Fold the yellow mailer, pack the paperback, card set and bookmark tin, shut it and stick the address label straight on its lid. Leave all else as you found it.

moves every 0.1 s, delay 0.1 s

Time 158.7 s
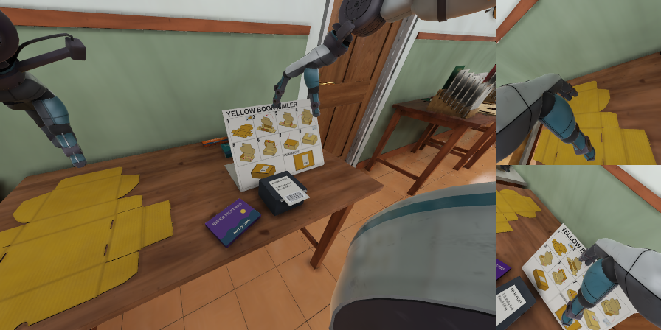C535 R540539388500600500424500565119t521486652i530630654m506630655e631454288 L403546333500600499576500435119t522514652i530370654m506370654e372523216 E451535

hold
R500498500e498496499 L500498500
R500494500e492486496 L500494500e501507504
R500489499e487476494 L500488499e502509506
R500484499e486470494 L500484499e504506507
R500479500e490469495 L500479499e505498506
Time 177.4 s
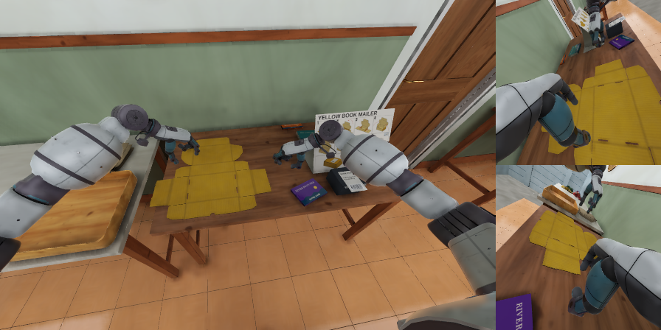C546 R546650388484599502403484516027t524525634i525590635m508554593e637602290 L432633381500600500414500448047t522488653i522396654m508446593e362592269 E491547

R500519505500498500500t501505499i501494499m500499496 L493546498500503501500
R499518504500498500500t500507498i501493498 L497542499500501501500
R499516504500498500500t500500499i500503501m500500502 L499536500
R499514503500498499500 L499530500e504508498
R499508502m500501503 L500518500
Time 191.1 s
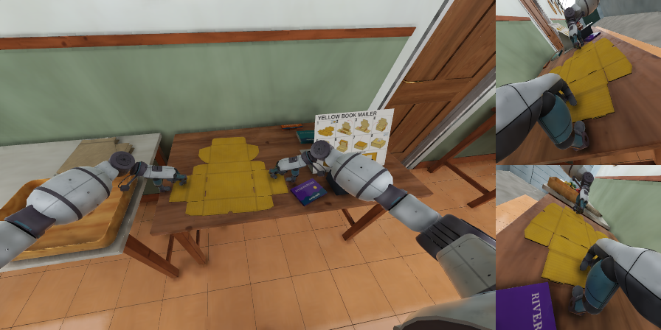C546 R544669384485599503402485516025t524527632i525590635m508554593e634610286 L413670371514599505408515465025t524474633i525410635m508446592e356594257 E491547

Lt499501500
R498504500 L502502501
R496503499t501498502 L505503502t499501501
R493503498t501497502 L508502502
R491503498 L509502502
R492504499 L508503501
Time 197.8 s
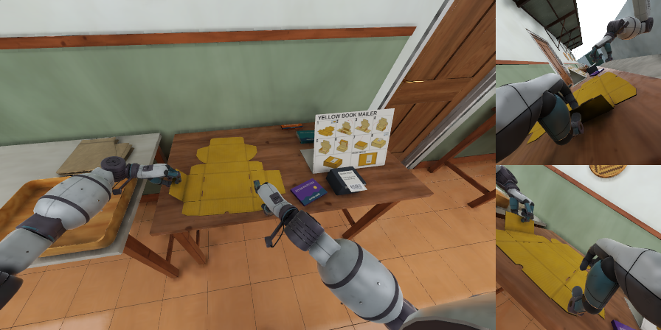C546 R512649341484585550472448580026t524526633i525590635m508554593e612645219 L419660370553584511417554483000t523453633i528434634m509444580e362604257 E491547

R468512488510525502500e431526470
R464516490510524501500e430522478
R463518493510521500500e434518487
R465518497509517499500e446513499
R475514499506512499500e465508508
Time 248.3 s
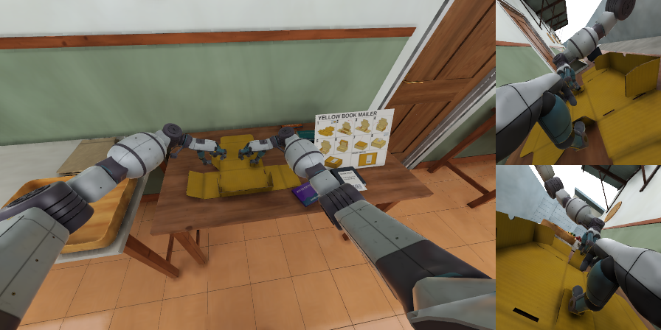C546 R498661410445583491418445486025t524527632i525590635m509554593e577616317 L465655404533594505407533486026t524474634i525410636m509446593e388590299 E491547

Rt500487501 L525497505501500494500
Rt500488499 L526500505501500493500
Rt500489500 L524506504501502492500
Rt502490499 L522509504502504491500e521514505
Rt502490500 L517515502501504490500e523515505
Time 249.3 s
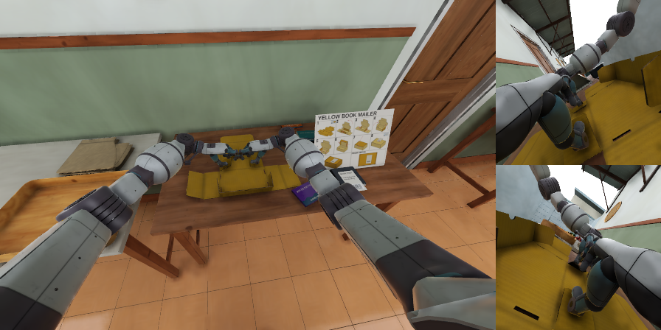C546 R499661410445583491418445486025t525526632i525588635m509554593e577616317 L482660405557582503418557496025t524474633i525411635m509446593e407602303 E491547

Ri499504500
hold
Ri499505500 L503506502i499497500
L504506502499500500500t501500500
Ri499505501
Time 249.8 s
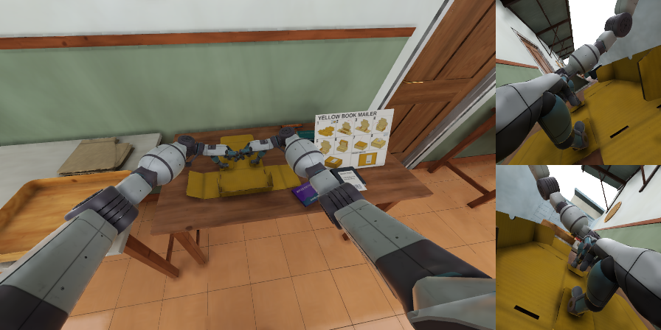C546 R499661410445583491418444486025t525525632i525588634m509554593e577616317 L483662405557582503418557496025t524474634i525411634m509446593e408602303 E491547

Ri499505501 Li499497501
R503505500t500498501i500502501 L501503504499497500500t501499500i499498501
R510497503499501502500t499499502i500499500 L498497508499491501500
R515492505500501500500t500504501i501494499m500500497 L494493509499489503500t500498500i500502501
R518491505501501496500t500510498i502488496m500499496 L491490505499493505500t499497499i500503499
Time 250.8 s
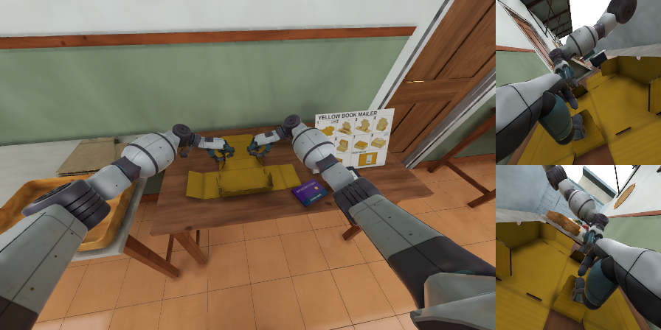C546 R512654413470595492406469486000t526546628i528569629m509554585e587608321 L473655407532595502406532485000t525455629i528427630m509446588e394589303 E491547

R515509511494498469500t498489505 L482508506485503528500t499512505i498492506m500499505e525462533
R514509509496499475500t499492504i498509506 L484508505488502523500t498514506i498493507e525472526
R512510507497499486500i499501504m500501505 L487510503493501513500t498510505i498491508e515487513
R510512504t500502501i499501502 L491513501t499500501i499499506
R509514504t500501500i499500501 L492514501t500496500
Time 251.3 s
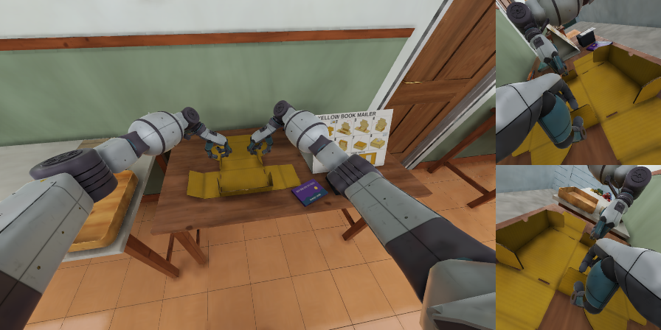C546 R518653417501599487401499484011t524537633i526584634m509554592e582597331 L466654409503599487401501485006t524462633i527426630m509446593e402577315 E491547

R509515504t500506498i500495499m500500499 L493515501t500494500
R510513504t501513495i501486497m500499496 L494515501i499498506
R510513504t502514494i502485498 L495515501t500496500i499497507
R509513504t502515492i502486498m500500496 L495514501t500496500i499497507
Rt501511495i500494502m500500496 L496514501t500496500i498496508
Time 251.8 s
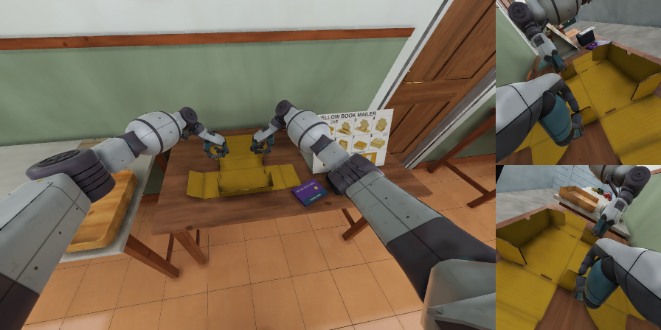C546 R521654417502599487401499484000t526549629i529570626m509554589e583597330 L463654408503599487401501485000t524456633i529435627m509446593e401577314 E491547

Rt501512495i500495503m500500496 L497513501t500501500i498495509
Rt501513495i500493503m500500496 Li498495509
Rt502514493i501491501m500500496 Li498496508
Rt502515493i501491501m500500496 L500513501499500500500i498496508
R501514501t502516492i501491500m500500496
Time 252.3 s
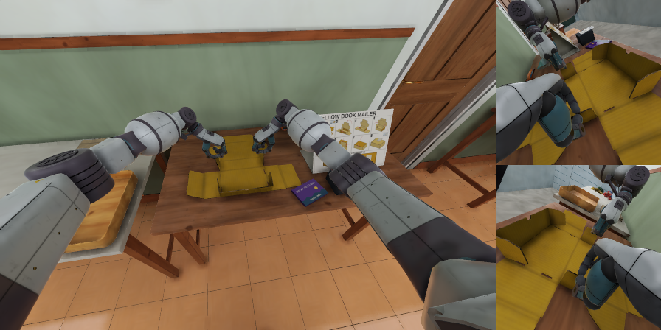C546 R521653417502599487401500484000t526550630i529568627m509554582e584596330 L462654408502599487401500485000t524459634i529439627m509446593e401576314 E491547

Li498495508
Rt502517491i501491499m500501498 Lt500492497i498494506m500500499
Lt502484493i500500503m500500496
R499512501t501509496i501495500 L501509501t501486494i499498504m500500497
R498506502t500499500i500499500m500499501 L500504501t501494497i498491506m500500499
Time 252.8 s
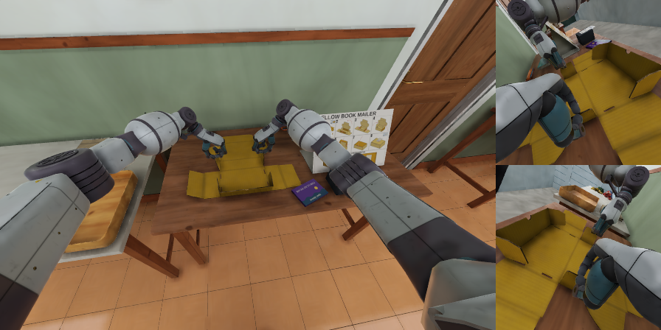C546 R521653417502599487401500484000t525550631i529567628m509555579e584596330 L462654408502599486401500484000t524458634i530439627m509445590e400576314 E491547

R497501502i500501500 L500500501t500504500i497483508m500500502
R498498502t500499500 L500497501t500508501i497481507
R498496501t500499500i500502500 L500497500t500509501i497481507m500500502
R499497500t500492501i499507503m500500505 L500498499t500505500i498490503
Rt499488501i498512505m500500508 L500500499i499498500
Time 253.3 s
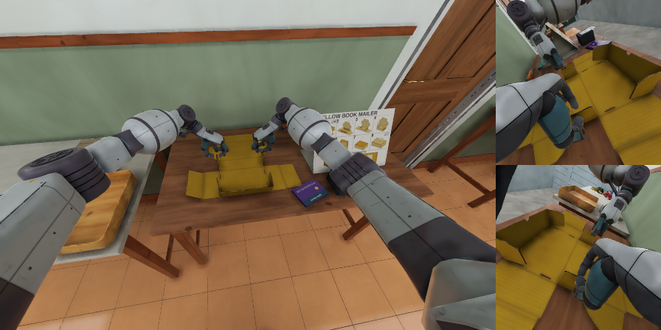C546 R521651416502599486401500484000t525547631i528570628m509554581e584596329 L462652407502599486401500485012t524464634i526417636m509445592e399575311 E491547

R500503498t499489502i498511506m500500508 L500503499
R500507499m500501507 L501508499
R500511500i499502502m500501505 L501510500i500501500
R500512500i499500501 L500512500
R500513499t500499500 L500512500
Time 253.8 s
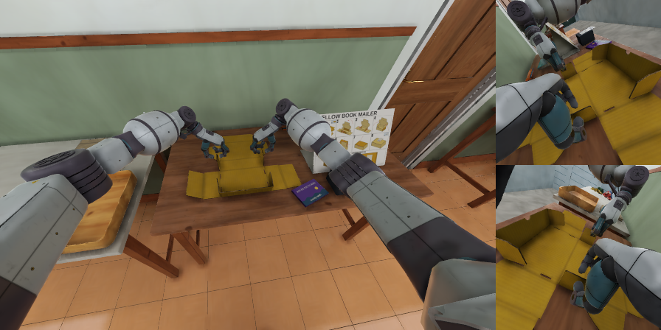C546 R521654416502599486401500484010t524537633i526581634m509554592e583596329 L462655407503599486401500485012t524465633i526419635m509446593e400577312 E491547

R500510499i500500501m500500501 L500510500
hold
L500504499
hold
Rt500503500i501496500 Lt500497500i501503500
Rt500505500i501495500 Lt500496500i501505500
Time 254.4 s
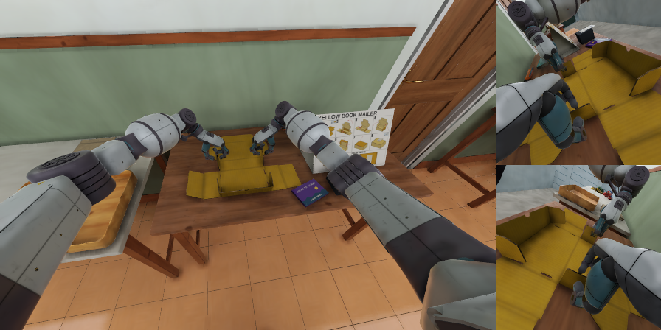C546 R520656417502599486401500484010t524536633i526580635m509554592e583597329 L462656407503599486401501485011t524464633i526419635m509446592e401578312 E491547

Ri501495500
Ri500495500 Lt500497500i500505500
Ri500495500 Li500505500
Rt499502500i500495500 Li500505500
Rt500503500i501495500 Lt500497500i501505500
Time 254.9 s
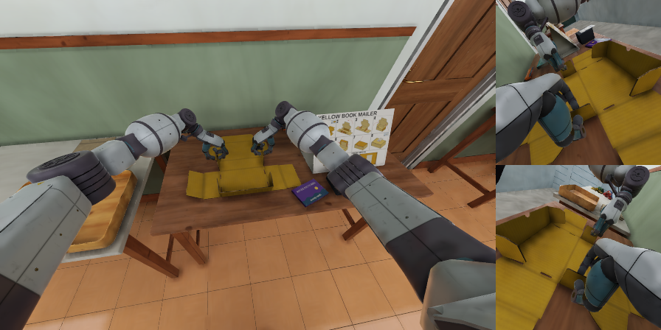C546 R520656417502599487401500484001t524541633i527572636m509554591e583597329 L462656407503599486401501485003t525460633i527427635m509446591e401578312 E491547

Rt500504500i501495500 Lt500496500i501505500
Rt500504500i500495500 Lt500496500i501505500
Rt500504500i500496500 Lt500496500i500502500
Rt500504500i500500499 Lt500496500i500499500
R501503500t500504500i500501499 Lt500498499i500502499
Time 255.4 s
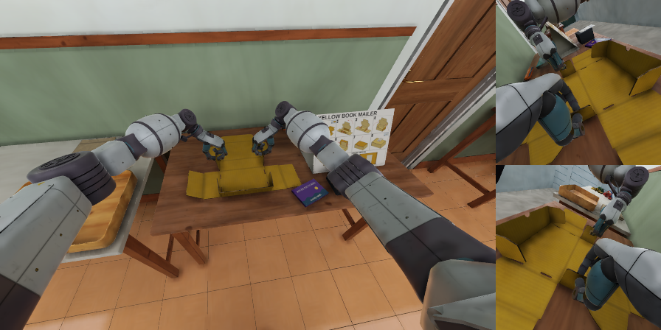C546 R520656417502599486401500484000t524546633i527567636m509554591e583597329 L462657407503599486401500485000t524455634i528432635m509445592e401578312 E491547

Rt500503498i501495497m500500501 Lt501492496i502508496m500500498
Rt502510494i503487493m500500498 Lt502485491i503515491m500500496
Rt503517489i504480488m500500496 Lt503480488i504518488
Rt503519488i503481487m500500496 Lm500500496
Rt502520488i500481487m500500496 Lt503480488i504519488m500500496
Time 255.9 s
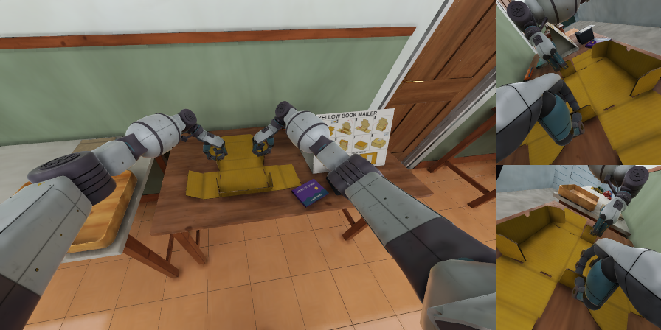C546 R520656417502599486401500485000t524547633i529565635m509554588e582597329 L462657407503599486401501485000t524453632i528434634m509445588e401578312 E491547

Rm500500496 Lt503481489m500500496
R500502500i504481488m500500496 Lm500500496
R498502500m500500496 L495501500m500500496
R494502498 L491501498
R488502496t505520488m500500497 L485502496m500500496e489496496
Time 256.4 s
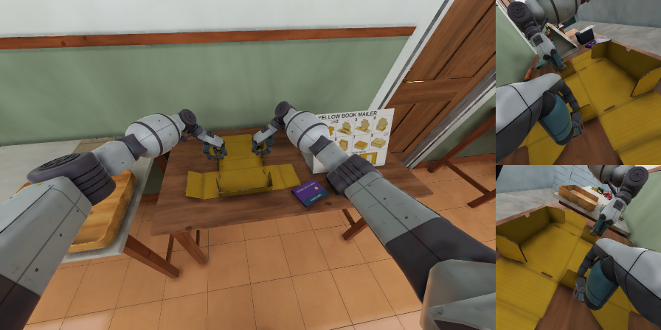C546 R519656416502599486401499484000t523547633i528566635m509554582e582597329 L461657407503599486401501485000t524453633i528434635m509445582e400578311 E491547

R483503494 L480502495
R479503494m500501498 L475502494
R477503493 L473502493
R477503493 L474502493
R479503494 L476502494
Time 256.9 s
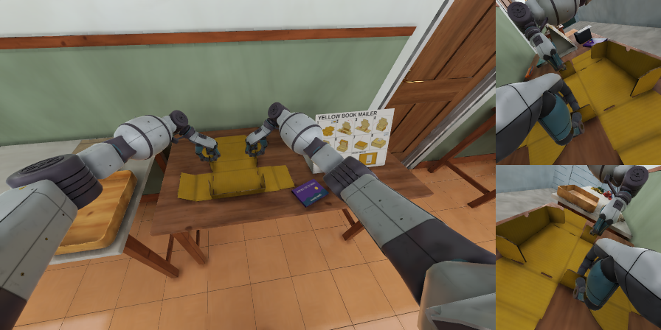C546 R509656413502599486401500484000t523547633i528566635m509555579e579600328 L451657404503599486401501485000t524453633i528434635m509445579e393578307 E491547

R484502495 L482502495
R490502496 L486501497
R495503498 L492501499
hold
hold
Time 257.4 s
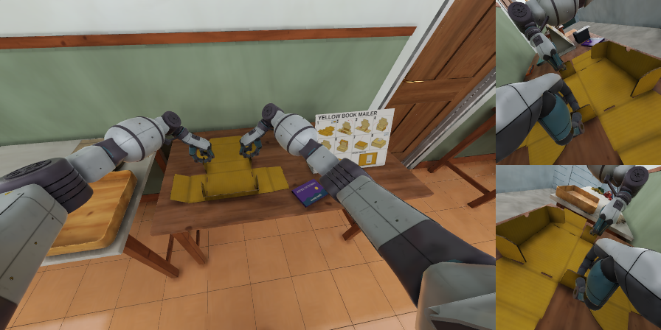C546 R504656412502599486401500484000t523547633i528566635m509555579e577601328 L446657402503599486401501485000t524453633i528434635m509445579e390578305 E491547

hold
Rt502511494i502490494
Rt500501500i500499500
Rt500499500i500501500
hold
Rt500499500i500501500
Rt500499500i500501500
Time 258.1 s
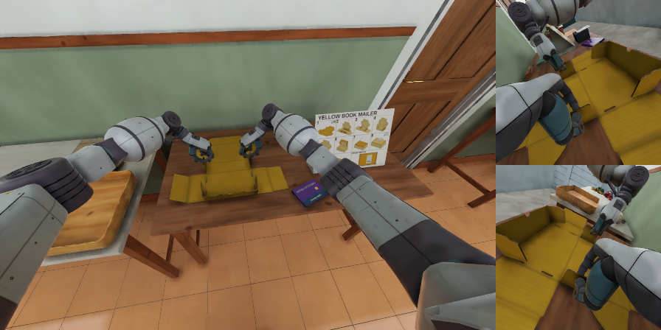C546 R504656411502599486401500484000t523546633i528567635m509555579e577601328 L446657402503599486401501485000t525453633i528435635m509445579e390578305 E491547

R500500500t500495500i499505500m500500501
Rt501490500i499512499m500499506 L499502500
Rt501487502i498514500m500498509
Rt501488502i499513500m500499509
Rt500489501i498510500m500500507
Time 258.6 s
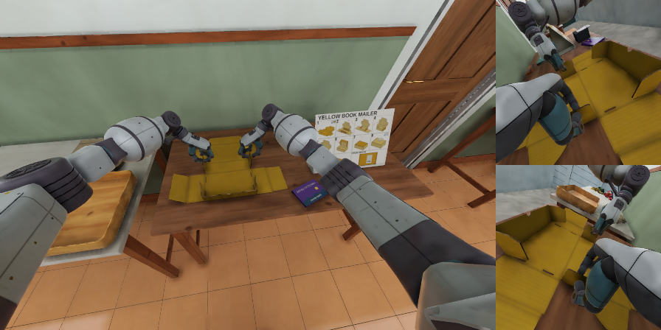C546 R504656411502599486401500484011t524535634i526580635m509554586e577601328 L446657402503599486401501485000t525453633i528435635m509445579e390577305 E491547

Rt500490501i499510500m500502505
Rt498489506i498510503m499501504
Rt497489512i498508507m499501504
Rt498491514i497511514m499500504
Rt500492512i498510516m500501505
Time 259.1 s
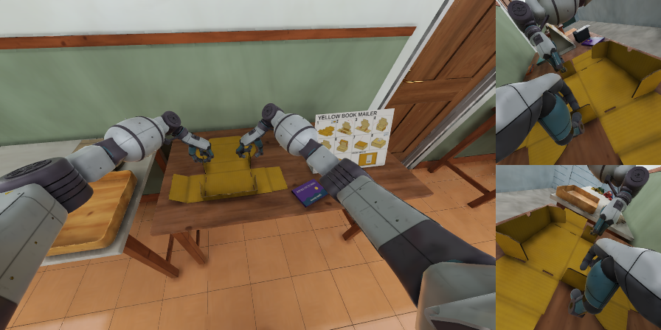C546 R504655412502599487401500484036t522518643i523595640m508554591e577601328 L446657402503599486401501485000t524453633i528435635m509445579e390578306 E491547

hold
Rt502499503
Rt501501501i500500501m500500504
Rt500500501
R501505497t499498500
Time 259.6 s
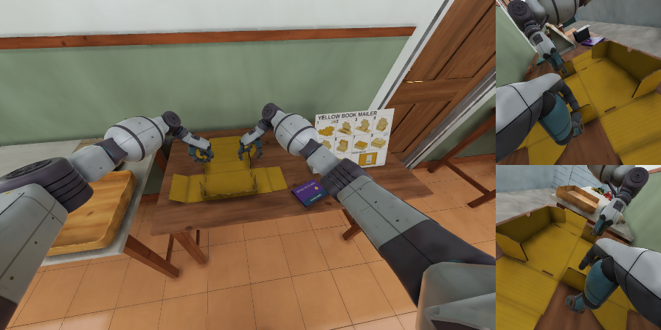C546 R504655412502599487401500484045t523513653i522604654m508554593e577601328 L446657402503599486401501485000t524453633i528435635m509445579e390578306 E491547

R502505492 Lt503481490i504519487m500499499
R503505482t499499500e518510490
R506505473e527514484
R507505466
R507505463
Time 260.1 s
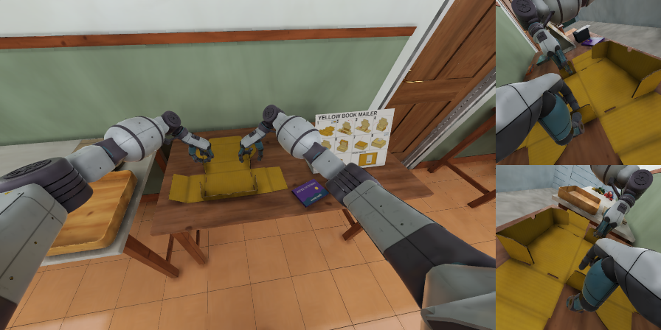C546 R505655404502599487401500484047t521511653i522604654m508554593e587606322 L446657402503599486401501485000t524453633i528435635m509444578e390577306 E491547

R496505457503500500500m500501502
R479505447509499501500
R466504450512499502500m500500499
R465507468m500500498
R471513488502500501500
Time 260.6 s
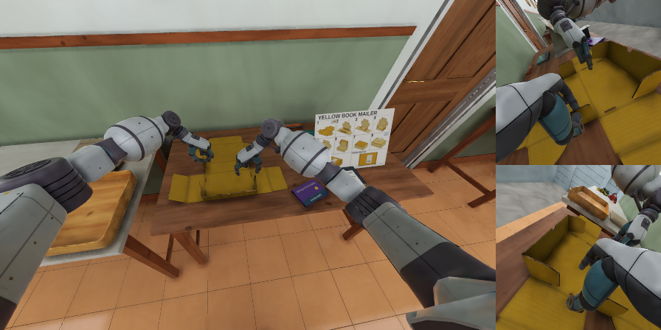C546 R497656382501600500401501484047t521511653i522604654m508555595e597616310 L445657402503599486401500485000t524453633i528435635m509444578e389577306 E491547

R478516498
R487516499
R495515499 L500502500
R499514500
R500511500 Lt503482490i505520486
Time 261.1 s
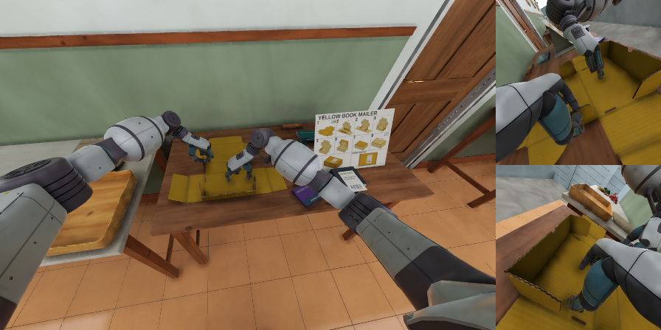C546 R489663380500600500401500484047t521511653i522604654m508555594e592619309 L445657402503599486401500485000t524453633i528435635m509444578e390577306 E491547

R501511500
hold
hold
Rt499501500
Rt499502500 L500502499
L501500497505500501500
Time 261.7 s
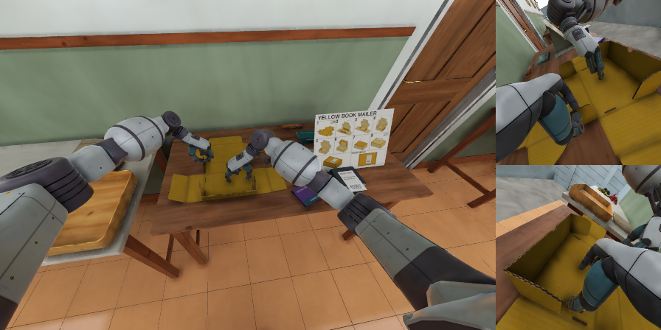C546 R489664381500600500401500484048t522511653i522604654m508555594e592619309 L445657402503599486401500484000t524453633i528435635m509444578e390578306 E491547

Ri499501501 L501499494510500502500e474495484
R501511500i499501501 L500497490515501502500
L500496487518501503500
L501497485521500503500
Ri499502500 L502498483523500503500
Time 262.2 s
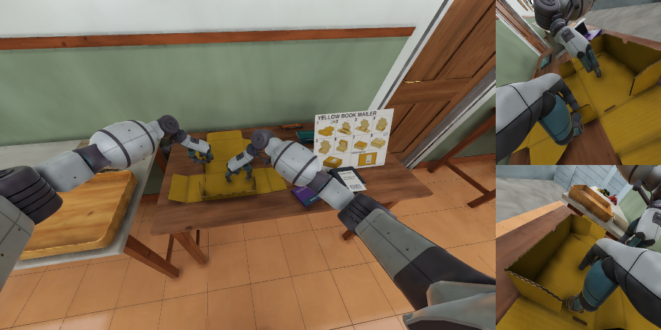C546 R489664381499600500401499484047t521511653i521604655m508555594e592619309 L446655399497599512401499485000t524453633i528435635m509444578e374576294 E491547

L502500481523500503500e463497463
Rt500502501 L503503480522500503500e468496466
L503505479519500503500
R500511501t500500501i499505500 L503508479514500503500
R497509499t500499500i499505499 L502509482508500502500
